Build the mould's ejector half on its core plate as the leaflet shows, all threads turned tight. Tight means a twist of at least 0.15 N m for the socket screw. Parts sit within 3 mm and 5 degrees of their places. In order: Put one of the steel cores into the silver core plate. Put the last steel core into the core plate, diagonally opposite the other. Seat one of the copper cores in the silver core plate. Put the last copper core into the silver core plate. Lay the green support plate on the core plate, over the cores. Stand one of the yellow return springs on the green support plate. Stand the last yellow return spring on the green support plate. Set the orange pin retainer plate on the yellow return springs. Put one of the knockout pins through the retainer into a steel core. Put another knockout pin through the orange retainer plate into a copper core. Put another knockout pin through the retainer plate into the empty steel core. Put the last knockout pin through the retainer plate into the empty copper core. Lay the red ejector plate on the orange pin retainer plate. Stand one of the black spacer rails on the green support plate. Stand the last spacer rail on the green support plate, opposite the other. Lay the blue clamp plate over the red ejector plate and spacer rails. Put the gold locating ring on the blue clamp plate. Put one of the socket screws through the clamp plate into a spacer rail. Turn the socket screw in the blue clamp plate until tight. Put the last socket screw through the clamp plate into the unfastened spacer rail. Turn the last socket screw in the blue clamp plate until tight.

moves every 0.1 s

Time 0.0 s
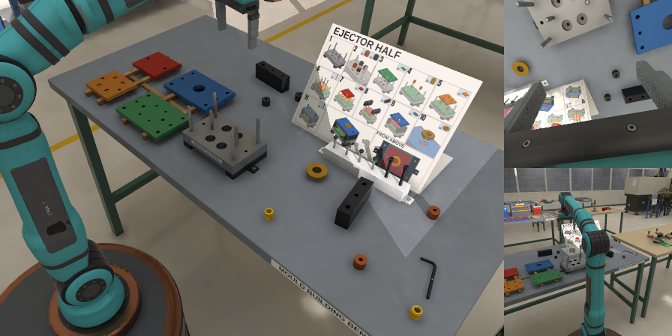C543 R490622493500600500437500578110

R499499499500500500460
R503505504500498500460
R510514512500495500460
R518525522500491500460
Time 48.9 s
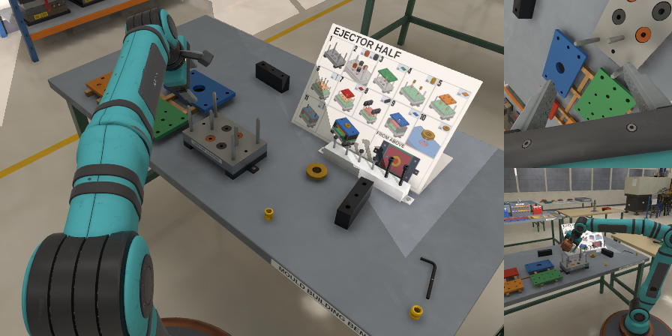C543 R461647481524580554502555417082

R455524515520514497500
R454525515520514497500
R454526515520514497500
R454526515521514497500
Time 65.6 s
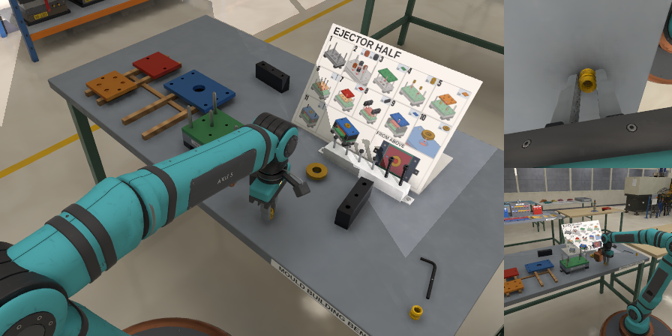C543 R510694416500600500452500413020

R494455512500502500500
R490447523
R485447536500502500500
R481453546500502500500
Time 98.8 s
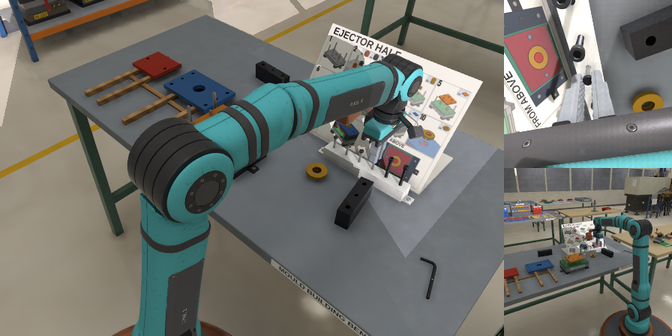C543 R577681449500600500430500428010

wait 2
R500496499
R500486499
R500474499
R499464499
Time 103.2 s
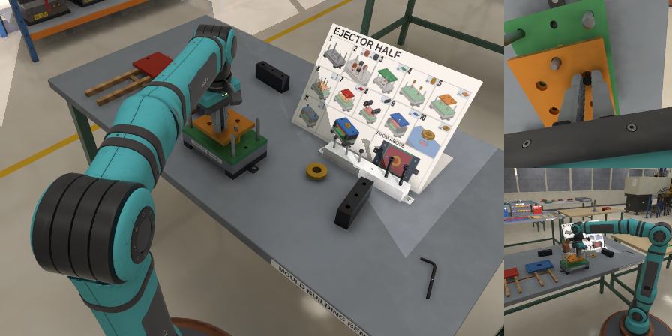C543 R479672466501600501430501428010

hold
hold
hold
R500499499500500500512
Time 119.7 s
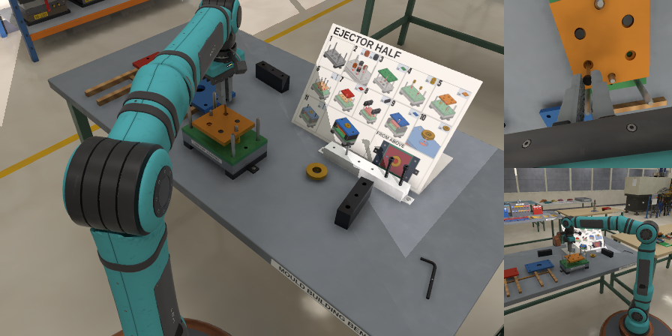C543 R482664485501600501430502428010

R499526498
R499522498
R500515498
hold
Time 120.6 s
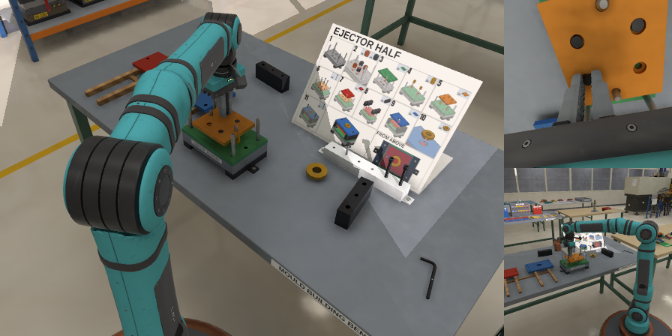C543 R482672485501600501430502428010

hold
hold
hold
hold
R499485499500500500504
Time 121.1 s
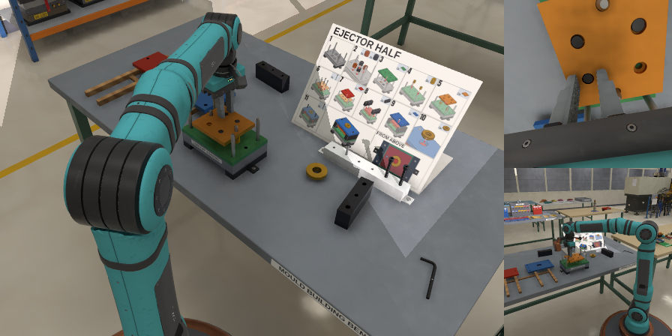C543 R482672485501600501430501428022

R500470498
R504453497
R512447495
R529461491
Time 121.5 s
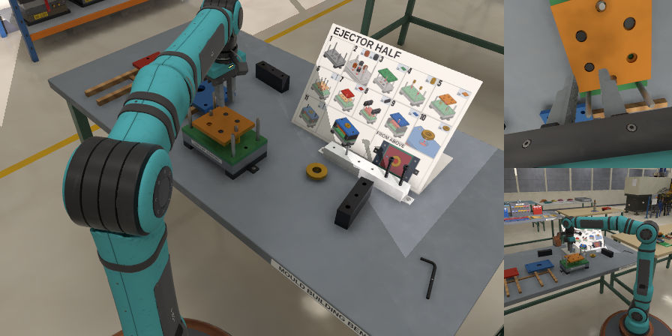C543 R483661484501600501430501428026

R546483486
R559503483
R563513481
R564517481
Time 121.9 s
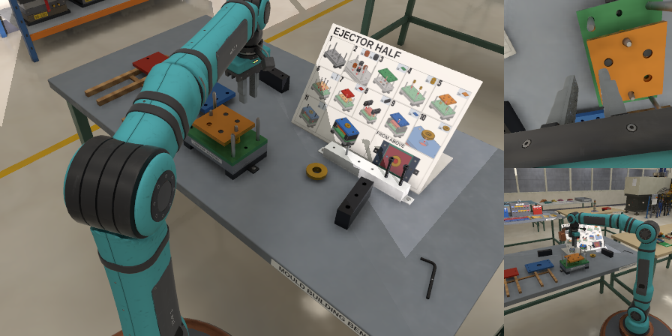C543 R500658480500600501430501428026

R564518480499500500500
R565519480
R565519481
R565519481
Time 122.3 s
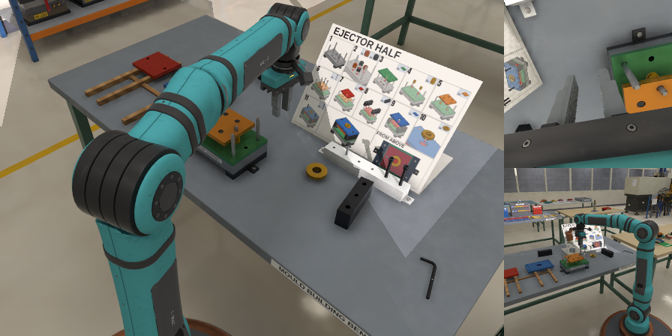C543 R521664474500600501430500428026

R565518481
R565518480
R564518481
R563518482
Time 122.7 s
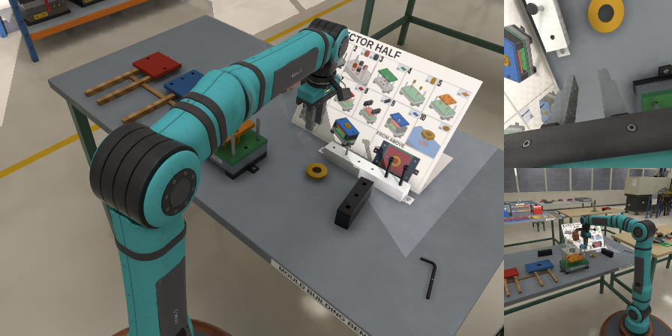C543 R542671468500600500430500428026

R559517483
R550514485
R538510488
R523505492
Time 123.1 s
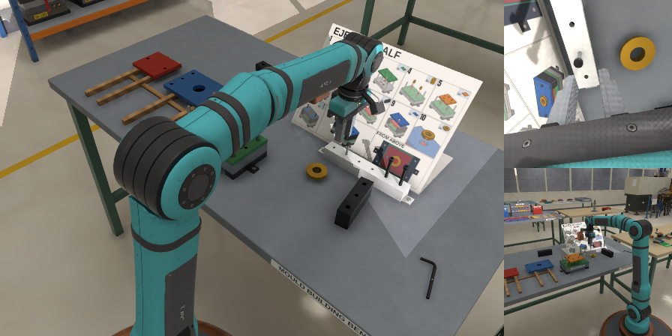C543 R559676464500600501430500428026

hold
hold
hold
hold
R500507499
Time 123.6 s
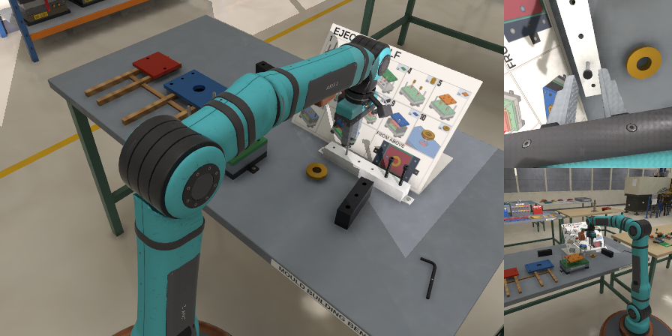C543 R562677463500600500430500428026

R500513499
R500513499
hold
R500501499
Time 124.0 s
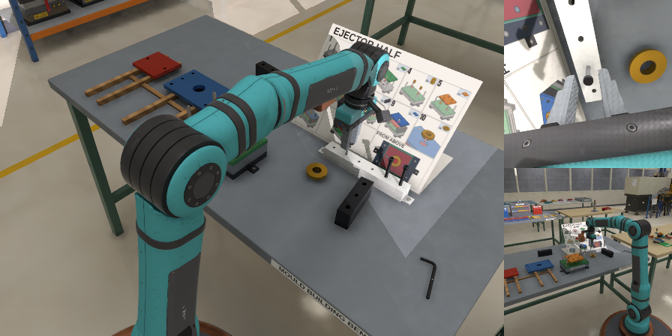C543 R562681463500600500430500428026

hold
hold
R500499499500500500474
hold
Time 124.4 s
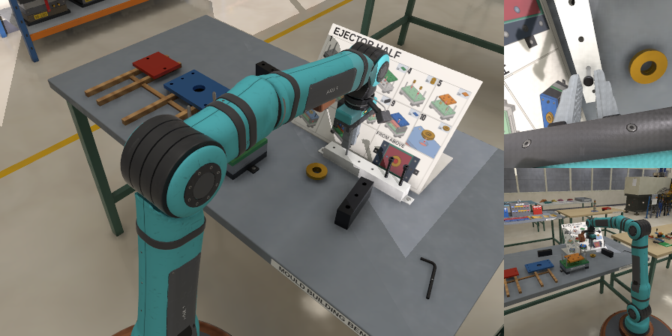C543 R562681463500600500430500428011

hold
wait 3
R499492499
R499480499
R499467499
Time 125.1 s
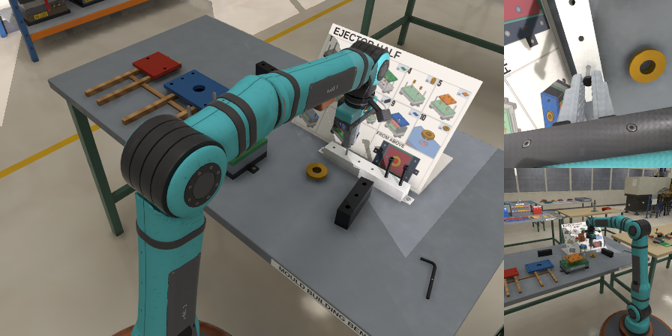C543 R562679463500600500430500428010

R499459499
R489457500
R471459503
R453464505
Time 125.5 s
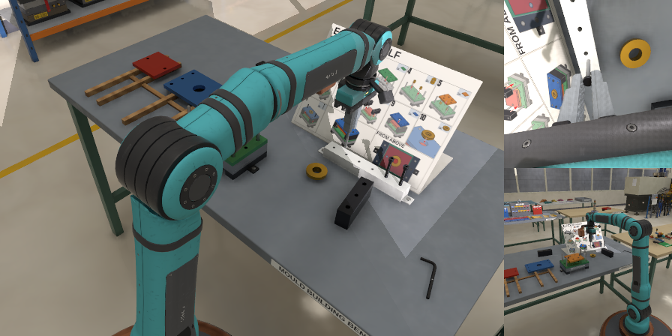C543 R561668463500600500430500428010

R439469506
R434473506
R432475507
R431475507
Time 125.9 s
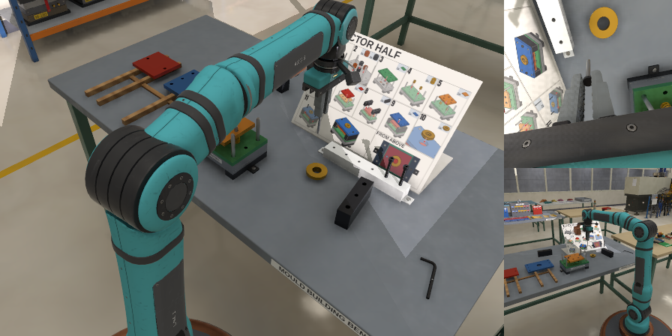C543 R539657466501600500430501428010

R431475507
R430474507
R430475507
R430475508
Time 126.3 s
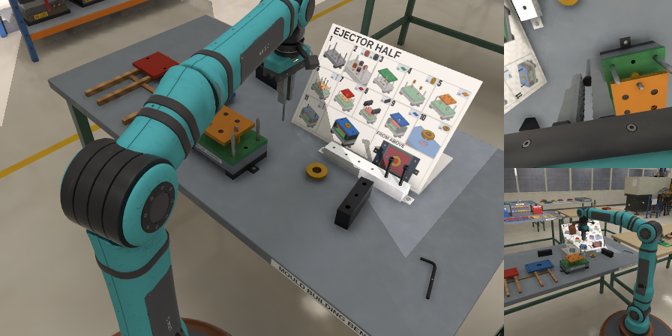C543 R517649468501600500430501428010

R431475508
R431475507
R430475507
R430481507
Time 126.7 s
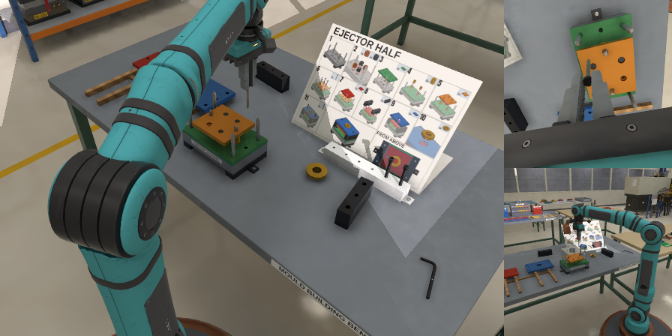C543 R494641471501600500430501428010

R431492507
R441511506
R458533504
R476545502
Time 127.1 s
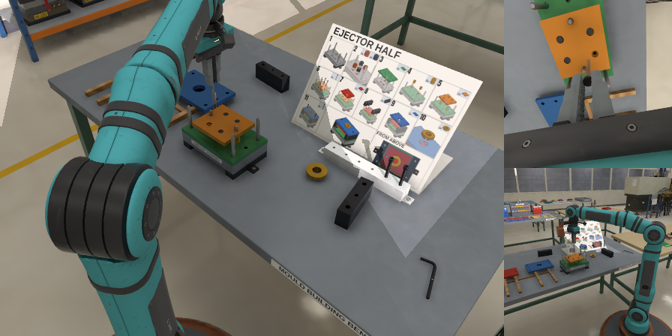C543 R474643473501600500430501428010

R489546500
R496533499
R498518499
R499507499
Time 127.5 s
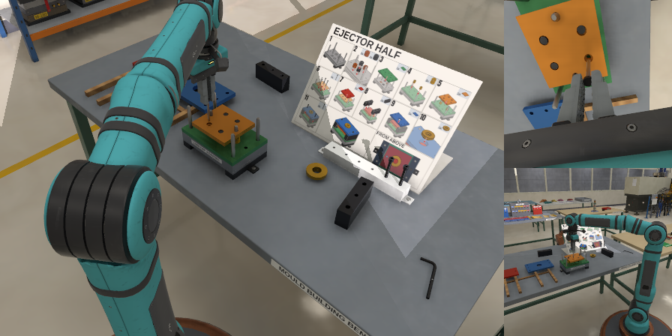C543 R472655474500600500430500428010

hold
hold
hold
R500500498
R500502498501500499500
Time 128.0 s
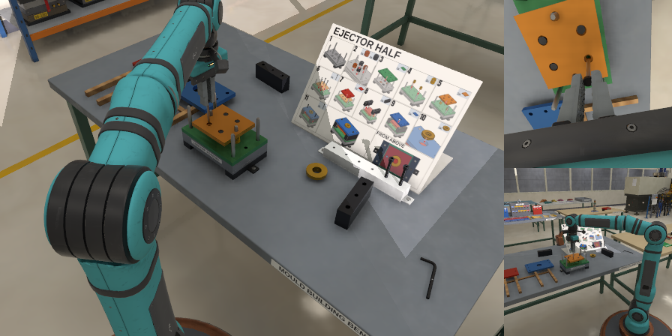C543 R472656474500600500430500428010

R500506498
R500510498
R500516498
R500522499
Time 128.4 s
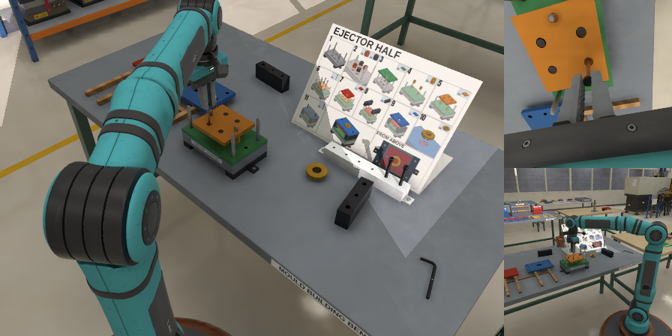C543 R472659474501600501430501428010

R500526499
R499528498
R499526498
R499523498
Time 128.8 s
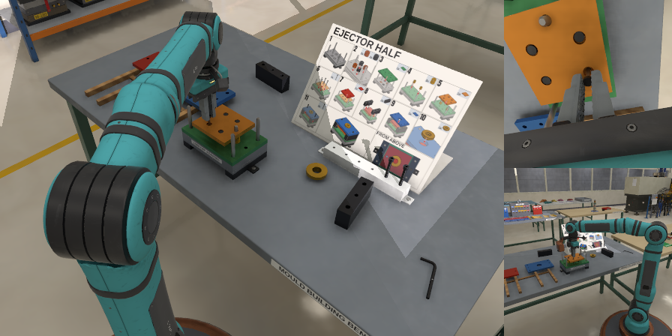C543 R472668474501600501430501428010

R500515499
hold
hold
hold
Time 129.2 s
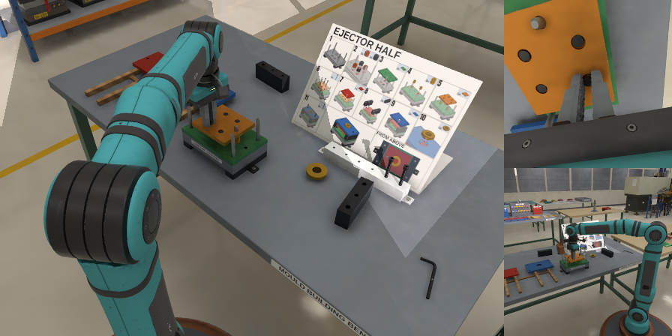C543 R472672474501600501430501428010

hold
hold
R499499499500500500512
hold
hold
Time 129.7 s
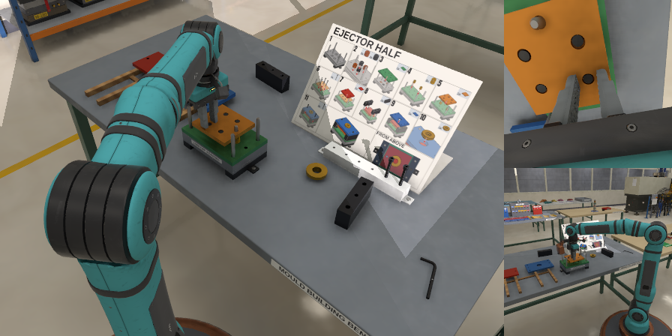C543 R472672474501600501430501428022

hold
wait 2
R500484499501500499540
R500469500503500497540
R499452504508500493540
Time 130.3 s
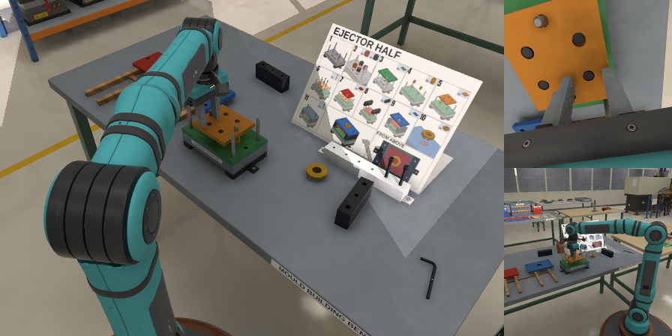C543 R472669474502600502430503428046

R496447510512500489527
R485461525514500487500
R475481540515500485500
R466500552515500485500
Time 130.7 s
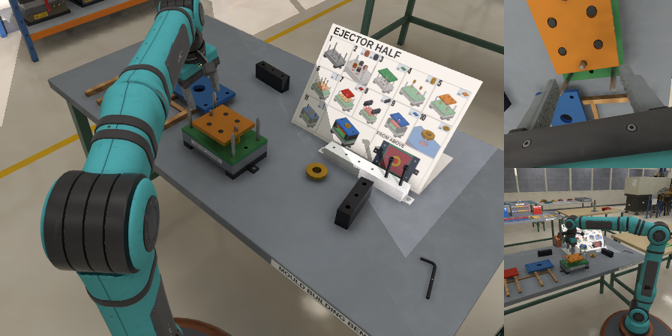C543 R468656481515598515432521430073

R462509557516500485500
R460512557516499486500
R460513557516499486500
R460513557515499486500
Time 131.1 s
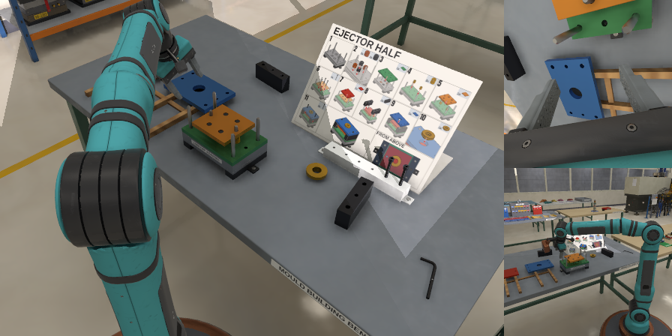C543 R456659500531590531438544435073

R460513558515500486500
R459514558515500486500
R459514557515499486500
R459513557515499486500
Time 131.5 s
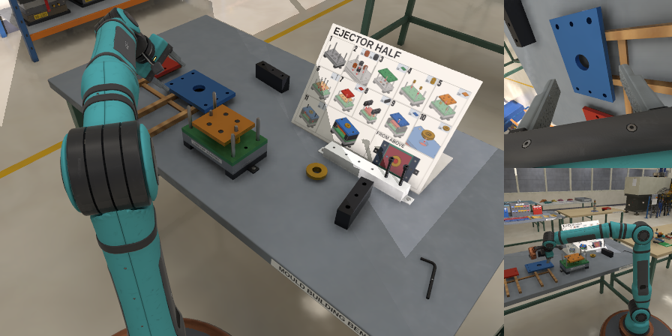C543 R443664519544578545446563444073

R460512557516499486500
R460512557516499486500
R459512556515499486500
R459512556515499486500
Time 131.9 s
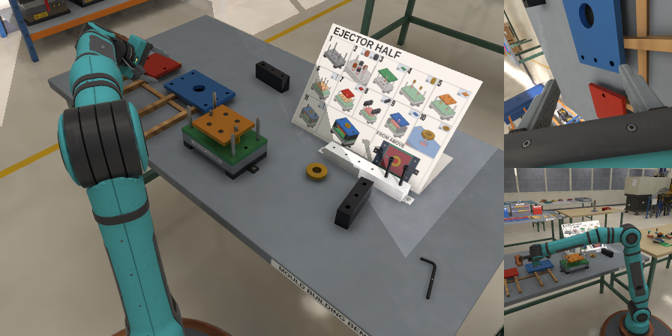C543 R430669538555561557458579456073

R459512556515500486500
R459511556515500486500
R459512555515500486500
R461515552514499487500
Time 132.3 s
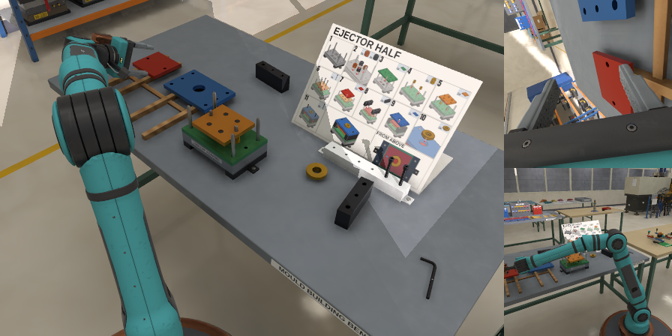C543 R417673556563542565471591470073

R465520546513499488500
R475524532510499491500
R486525518
R495517507503500497500
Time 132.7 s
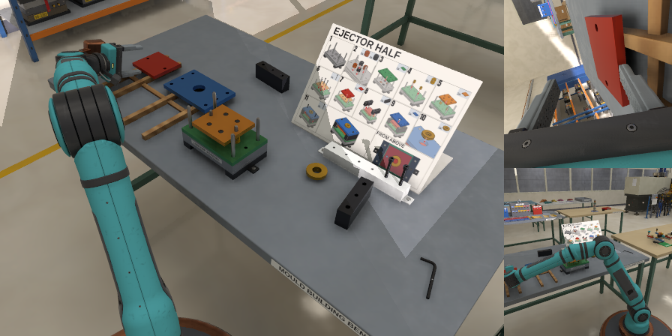C543 R407680569567528569480596480073

hold
R499503500
hold
hold
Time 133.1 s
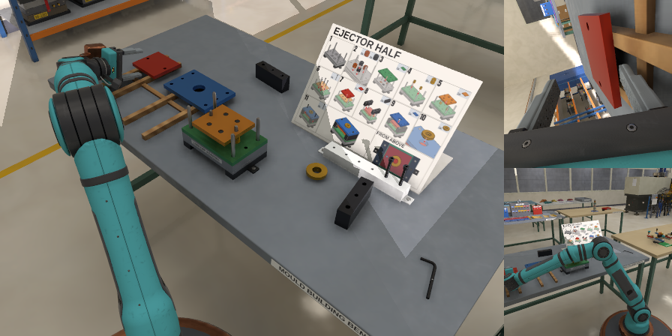C543 R407683570567526570482597482073

hold
R504501504
R509503509
R513505512
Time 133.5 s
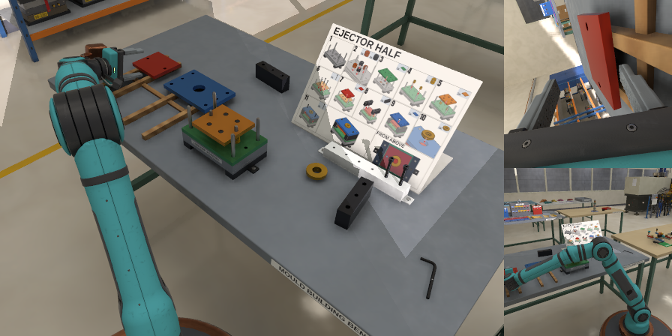C543 R408684571567526570482597481073

R513505513
R513504511
R511503511
R508502507
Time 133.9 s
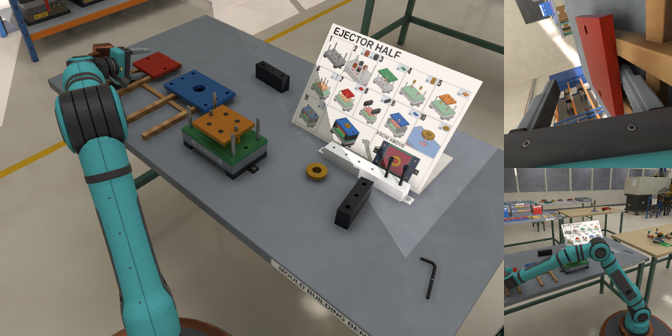C543 R412686575567526569482597481072

hold
hold
hold
R501499500500500500460
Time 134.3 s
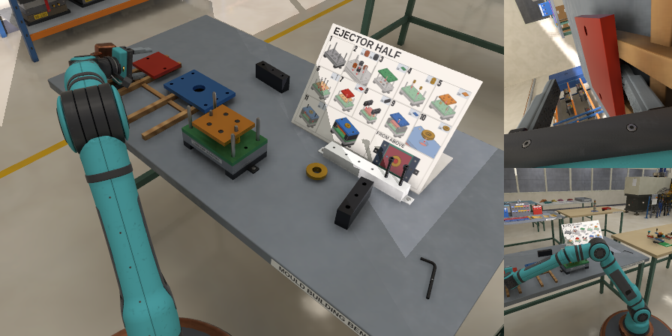C543 R413686576567526570482597481072

R501499500500500500460
R501499500501500500460
R500497498501500500460
R499497498500500500473
